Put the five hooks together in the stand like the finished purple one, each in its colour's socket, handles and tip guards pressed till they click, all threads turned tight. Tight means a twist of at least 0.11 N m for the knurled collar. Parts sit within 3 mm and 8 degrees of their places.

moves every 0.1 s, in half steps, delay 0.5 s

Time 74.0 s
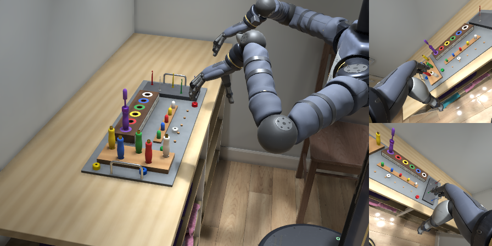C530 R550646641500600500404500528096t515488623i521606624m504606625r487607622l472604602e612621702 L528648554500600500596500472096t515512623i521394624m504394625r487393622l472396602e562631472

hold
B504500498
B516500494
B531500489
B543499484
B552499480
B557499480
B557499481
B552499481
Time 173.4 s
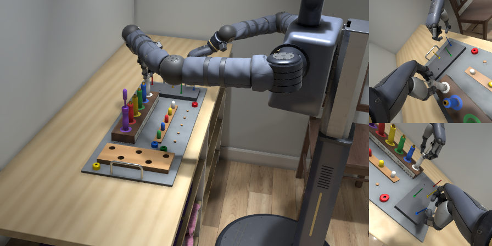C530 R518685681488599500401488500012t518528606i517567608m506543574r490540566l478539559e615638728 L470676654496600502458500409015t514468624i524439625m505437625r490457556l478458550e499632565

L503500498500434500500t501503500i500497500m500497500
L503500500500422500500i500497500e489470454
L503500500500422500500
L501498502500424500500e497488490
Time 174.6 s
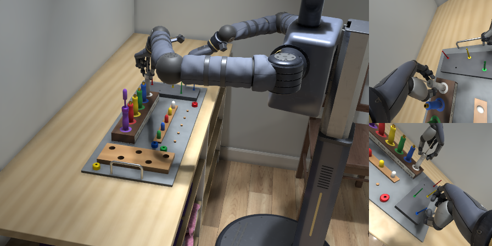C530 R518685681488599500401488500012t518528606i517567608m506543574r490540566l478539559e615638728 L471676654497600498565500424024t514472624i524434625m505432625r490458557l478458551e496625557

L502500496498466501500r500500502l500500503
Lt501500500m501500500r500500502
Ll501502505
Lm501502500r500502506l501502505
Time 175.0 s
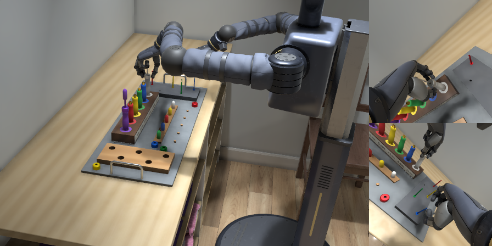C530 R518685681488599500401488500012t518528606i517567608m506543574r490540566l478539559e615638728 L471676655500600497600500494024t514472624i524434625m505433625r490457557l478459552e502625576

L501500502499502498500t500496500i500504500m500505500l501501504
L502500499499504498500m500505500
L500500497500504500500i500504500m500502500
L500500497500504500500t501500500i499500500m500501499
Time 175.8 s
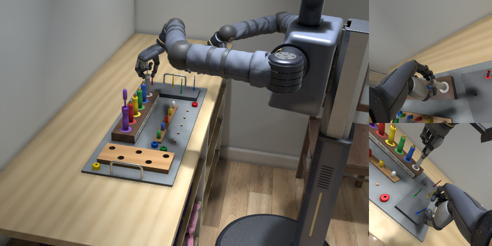C530 R518685681488599500401488500012t518528606i517567608m506543574r490540566l478539559e615638728 L471676654501600496599500517020t515471624i524436625m506436626r490460565l478461559e503625579

L500500500500576500500t502476491m500511496r500500497l501500498
L502500499500534500500t502474490i498515495m500512495l500500498
Lt502475490r500500497l500500498
L502500503t501482494i499510497m500508497l500500498
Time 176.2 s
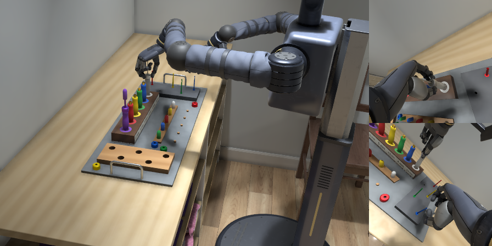C530 R518685682487599500401487500012t518528606i517567608m506543574r490540566l478539559e615638728 L471676654501600496600500508016t515469624i523437625m506438625r490460564l479461558e501625574

Lr500499497l500499498
L500500500t501479492i498512496m499510496l500499498
L500500500502512499500t501477491i498513496m499511495l500499498
L500500500502550499500t501482494i498510497m499508497r499499499
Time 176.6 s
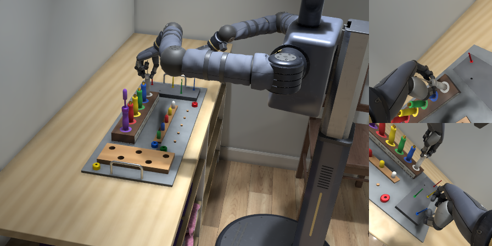C530 R518685681488599500401488500012t518528606i517567608m506543574r490540566l478539559e615638728 L471676653499600496595500467015t515468624i523437625m506439625r490460560l479460555e498625566

L500500500500570500500l500499499
L499500498501546502500r500499499
Lt501482494i499511497r500498499
hold
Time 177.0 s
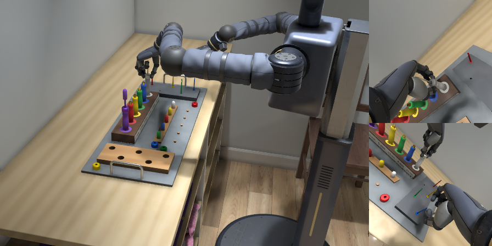C530 R518685681488599500401488500012t518528606i517567608m506543574r490540566l478539559e615638728 L471676654499600496594500467015t515468624i524437625m506439625r490459557l479459552e498625565

hold
L500500500499512498500
L502500499499546498500e496500478
L502500499500568500500
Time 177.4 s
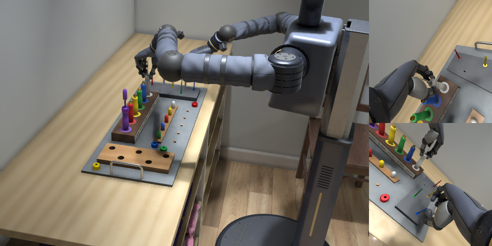C530 R518685681488599500401488500012t518528606i517567608m506543574r490540566l478539559e615638728 L471676654497600497576500436016t515468624i523437625m505439625r490458556l478458551e497626558

L500500500503546500500t501480493i498511496m500509496
L500500500503516500500t500482494m500508497
hold
Li498510497
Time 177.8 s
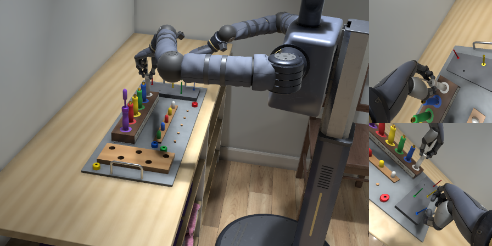C530 R518685681488599500401488500012t518528606i517567608m506543574r490540566l478539559e615638728 L471676654498600497571499429016t515469624i524437625m505439625r490457556l478458551e496626556

L500500500500508500500e499488498
L499500498497538500500e499490498
L499500498497564500500
L500500500502554499500t501481493i499511496
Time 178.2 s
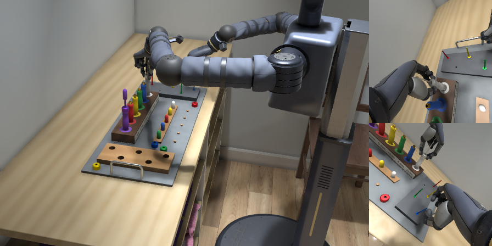C530 R518685681488599500401488500012t518528606i517567608m506543574r490540566l478539559e615638728 L471676654497600499549501413016t515469624i524437625m506439625r490457556l478458551e496628553

L500500500503524500500t501481494
hold
Li498510497
L500500500500502500500
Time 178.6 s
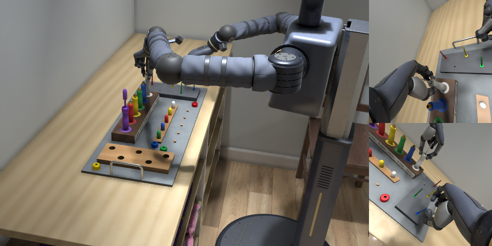C530 R518685681488599500401488500012t518528606i517567608m506543574r490540566l478539559e615639728 L471676654497600498531499405016t514469624i523437625m506439625r490457556l478458551e496627553

L500500500500524500500
L499500498500556500500
L500500500500564500500
L500500500500538500500
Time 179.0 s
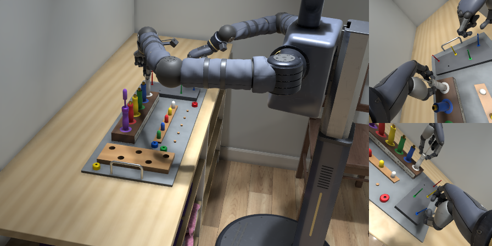C530 R518685681488599500401488500012t518528606i517567608m506543574r490540566l478539559e615638728 L471676654496600500514500401016t514469624i524437625m506439625r490457556l478458551e496629553

Lt501480493i499512496
hold
Lt500478492i498513496m500509496
Lt500477491i498514495m500510495
